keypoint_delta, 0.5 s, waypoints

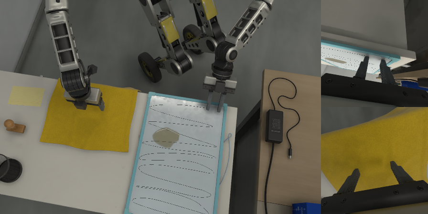R -261 972 375, 0 100 0, 99 0 -16, 80. L 189 996 374, -13 71 -69, 98 0 -19, 30. Camera 1017, -1 94 35, 100 1 0

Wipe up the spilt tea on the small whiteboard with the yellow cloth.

R500500499500500501500501501 L500506500500502502500502502
